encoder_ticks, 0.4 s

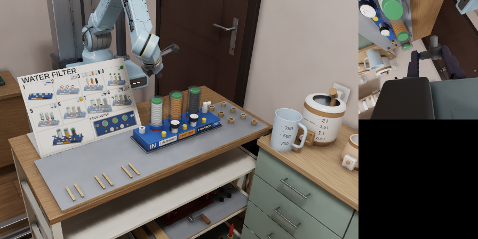R joints -2 40 -16 85 -1 110 23, 559 23 1078, -37 51 -77, -93 -23 30, 41. Torso joints 568. Base. Camera 1548 -616 1584, -69 52 -51, 58 81 5
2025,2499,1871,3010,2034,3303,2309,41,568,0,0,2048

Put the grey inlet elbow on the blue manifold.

2181,2523,1884,3004,2202,3361,2242,31,568,0,0,2048
